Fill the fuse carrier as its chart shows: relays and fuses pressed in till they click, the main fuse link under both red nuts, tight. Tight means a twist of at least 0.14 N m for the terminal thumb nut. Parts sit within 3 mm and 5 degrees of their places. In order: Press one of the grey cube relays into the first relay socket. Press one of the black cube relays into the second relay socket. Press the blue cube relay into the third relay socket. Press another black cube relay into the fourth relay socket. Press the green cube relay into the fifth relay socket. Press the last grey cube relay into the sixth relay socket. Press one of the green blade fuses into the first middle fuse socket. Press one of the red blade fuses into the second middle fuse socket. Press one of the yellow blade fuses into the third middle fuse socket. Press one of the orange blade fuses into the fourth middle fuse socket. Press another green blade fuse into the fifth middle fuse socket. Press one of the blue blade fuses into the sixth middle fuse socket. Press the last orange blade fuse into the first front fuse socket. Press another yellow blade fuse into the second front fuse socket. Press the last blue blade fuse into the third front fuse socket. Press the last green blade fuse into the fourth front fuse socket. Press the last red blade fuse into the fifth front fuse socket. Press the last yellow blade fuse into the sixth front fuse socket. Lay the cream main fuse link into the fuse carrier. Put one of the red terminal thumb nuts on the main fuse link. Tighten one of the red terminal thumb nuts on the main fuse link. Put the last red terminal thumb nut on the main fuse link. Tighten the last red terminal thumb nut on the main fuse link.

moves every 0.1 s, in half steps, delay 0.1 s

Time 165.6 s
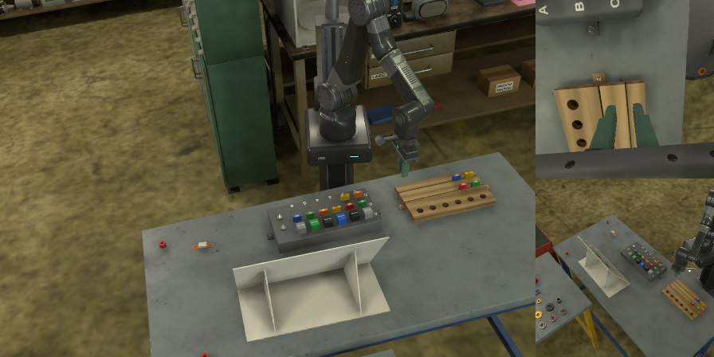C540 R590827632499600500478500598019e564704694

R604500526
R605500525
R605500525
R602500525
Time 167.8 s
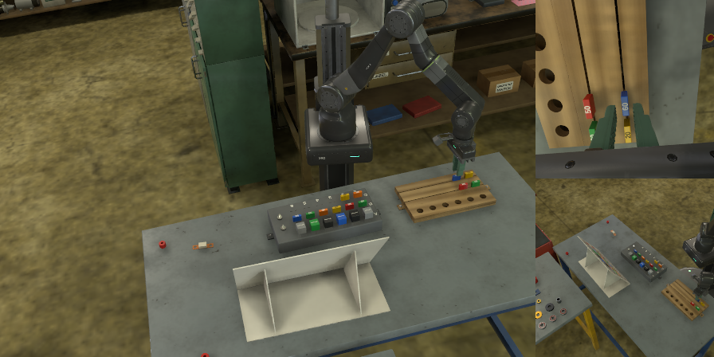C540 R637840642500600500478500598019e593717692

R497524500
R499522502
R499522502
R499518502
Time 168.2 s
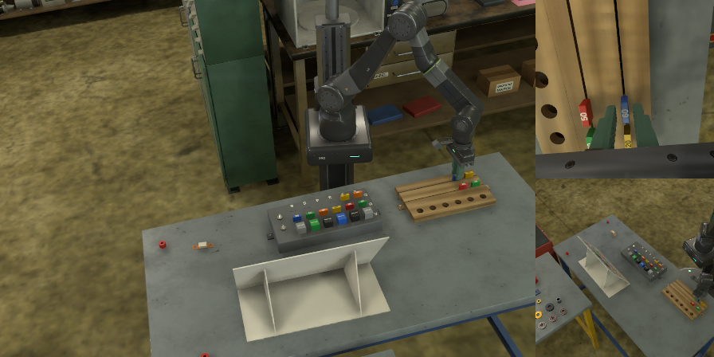C540 R636845643500600500478500598019e595719691

hold
R497502500
R497498500498500499480
hold
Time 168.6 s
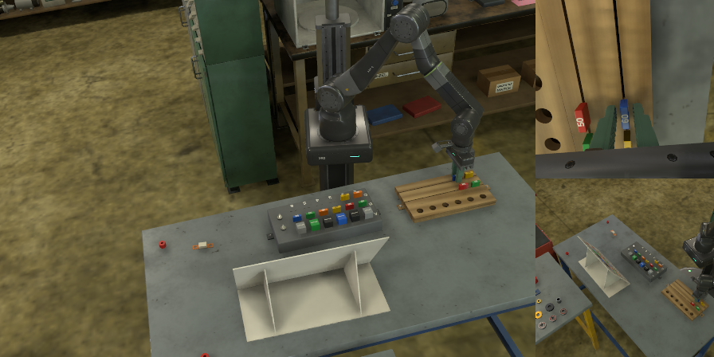C540 R636848643500600500478500598019e596720690

R499498502
hold
hold
hold
R499482502
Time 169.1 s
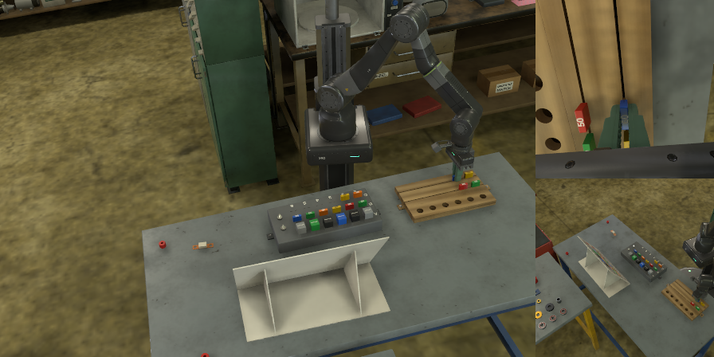C540 R636848643500600500478500598007e596720690

R499462502
R496436502
R488422499
R459424493
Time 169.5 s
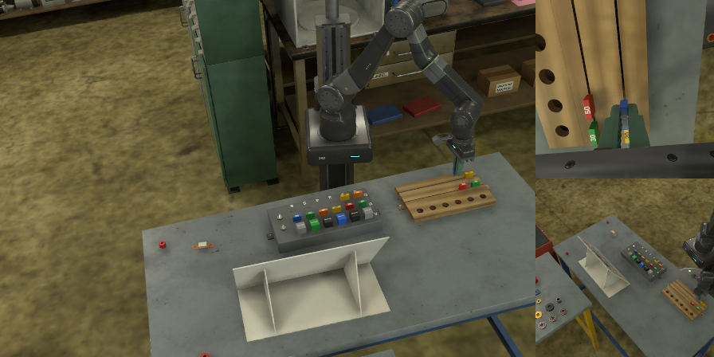C540 R636840643500600500478500598007e593716693

R427438486
R402464480
R392486476
R390498476
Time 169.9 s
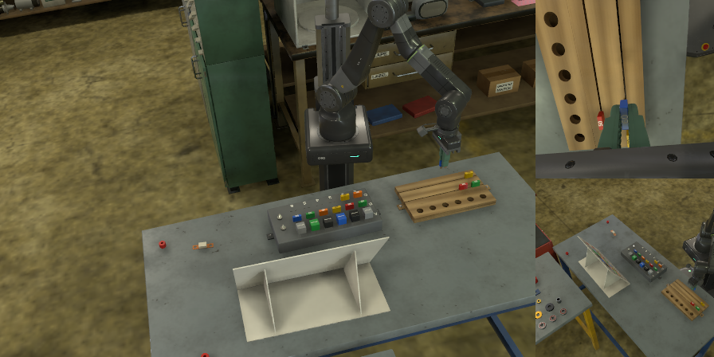C540 R620827639501600500478500598007e580709696

R390500476
R388500475
R388498475
R387498477
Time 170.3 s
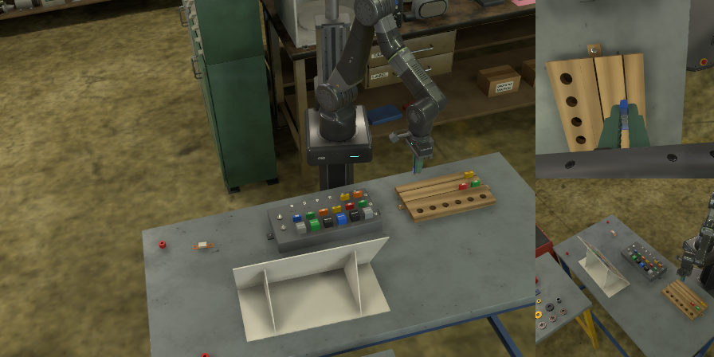C540 R596828633501600500478500598007e569705695

R387498477
R388500475
R388500475
R388500475
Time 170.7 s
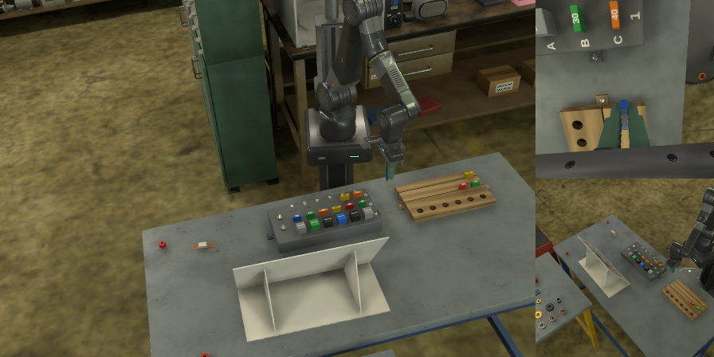C540 R573828628501600500478500598007e559704693

R388498475
R388498475500500503500
R390500476
R391502475
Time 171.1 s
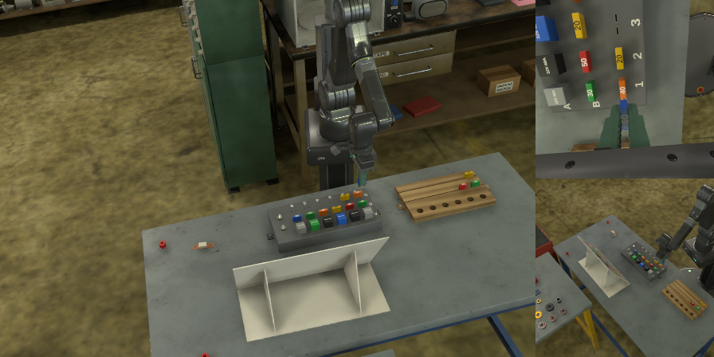C540 R552827623501600500478500598007e551704689

R392508476
R412524480
R439536486
R469536493
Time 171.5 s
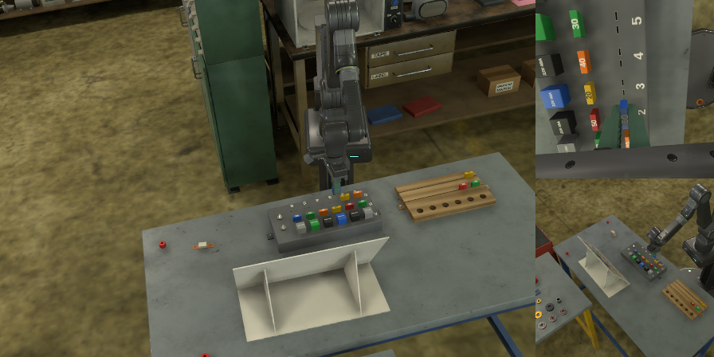C540 R528831618501600500478500598007e543706683

R490528498
R499516502
hold
hold
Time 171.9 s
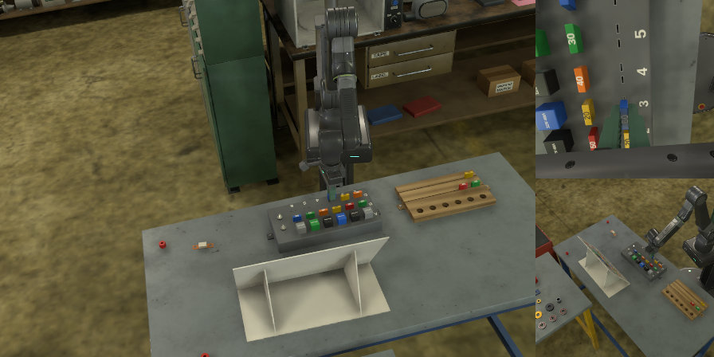C540 R526836617500600500478500598007e541709677

hold
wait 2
R503500502
hold
hold
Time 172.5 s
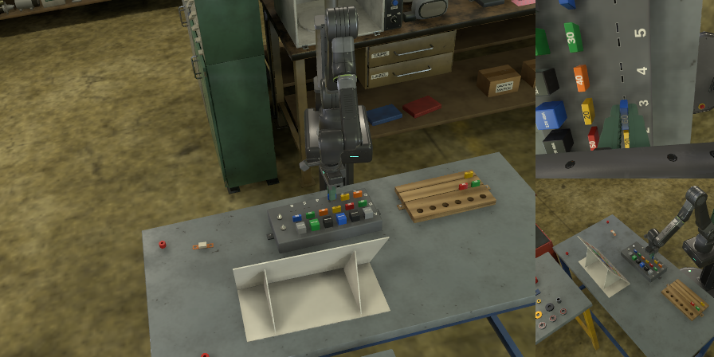C540 R526836617500600500478500598007e541709677

hold
R499502502
R499504502
R499506502
R500506503
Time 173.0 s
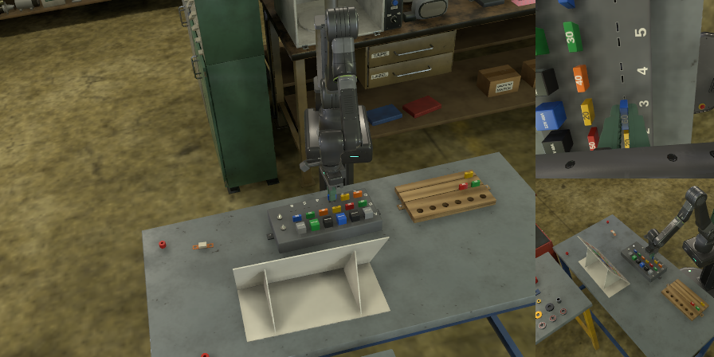C540 R526837617500600500478500598007e541709677

R500506503
R500506503
hold
hold
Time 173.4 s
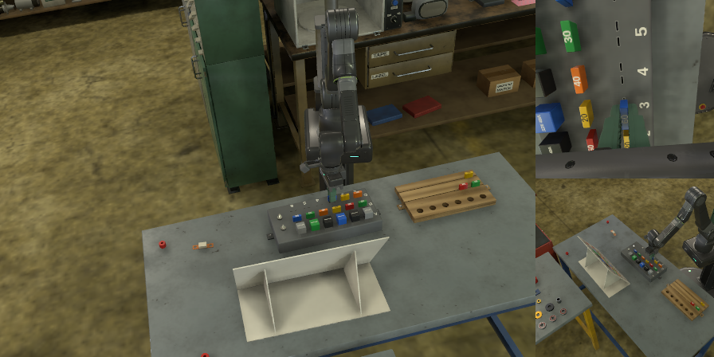C540 R526838617500600500478500598007e541710676

R499502502
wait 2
R499508502
R499512502
R499516502
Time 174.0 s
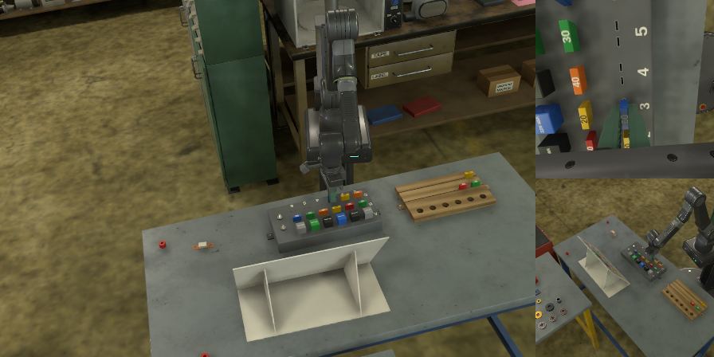C540 R526839617500600500478500598007e541710675

R499516502
R499518502
R499516502
hold
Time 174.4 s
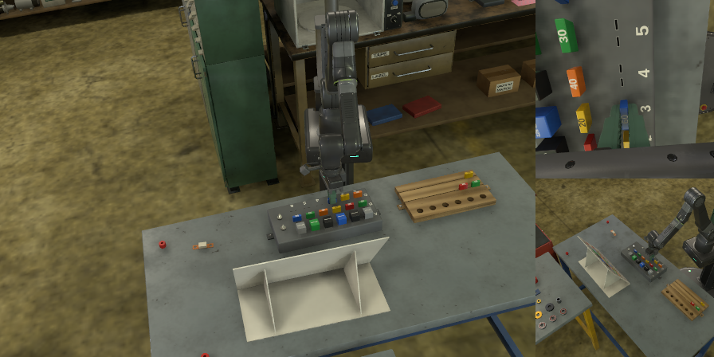C540 R526841617500600500478500598007e541711674

hold
R499504502
R499498502
R499496502
hold
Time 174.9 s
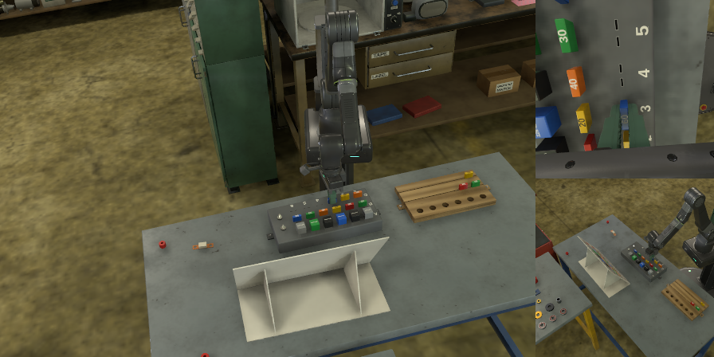C540 R526841617500600500478500598007e541711674

hold
R499496502500500500514
R499496502500500500512
hold
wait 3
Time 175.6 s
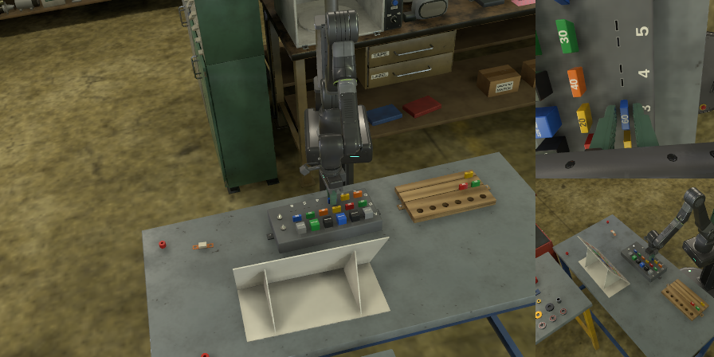C540 R526841617500600500478500598019e541711674

hold
hold
R500478503
R505456503
R530442506
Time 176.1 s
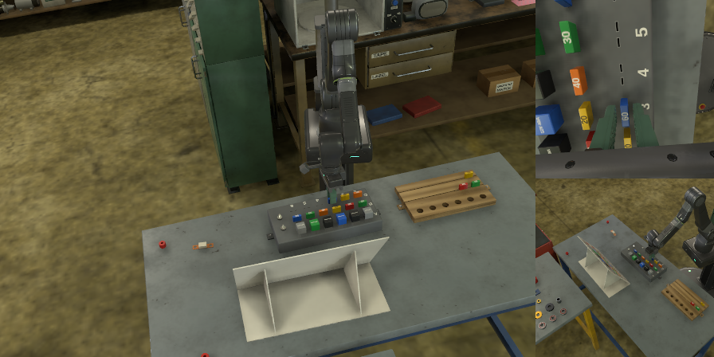C540 R526837617500600500478500598019e541710676

R558444509
R582460511
R598482513
R606496516
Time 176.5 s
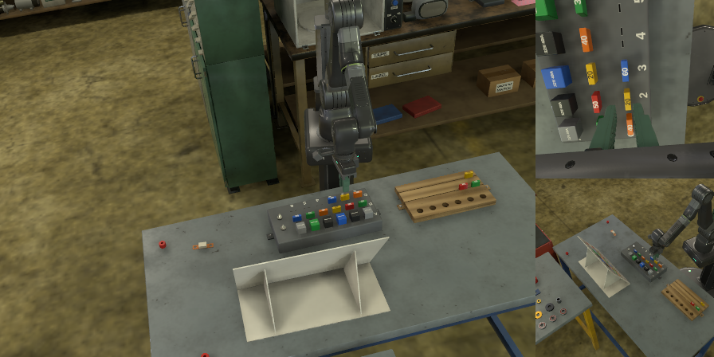C540 R539828619500600500478500598019e546705685

R606498516
R606498516
R607498514
R606500513
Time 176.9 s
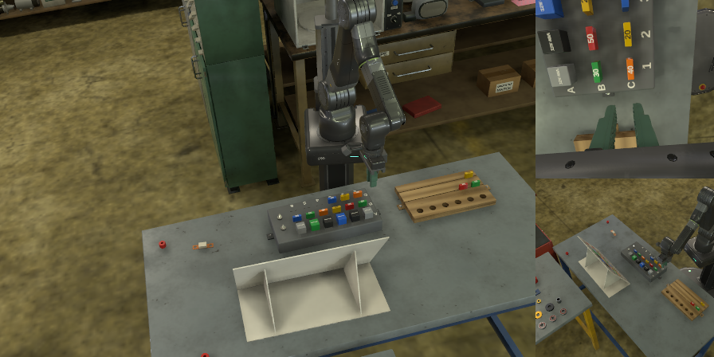C540 R563828622499600500478500598019e554705688

R606500513
R606500516
R606498516
R605500515
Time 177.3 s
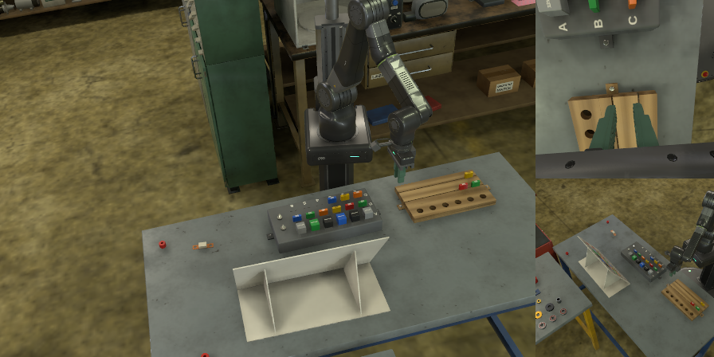C540 R586828625499600500478500598019e564706690

R606500513
R606500513
R605498515
R605498515
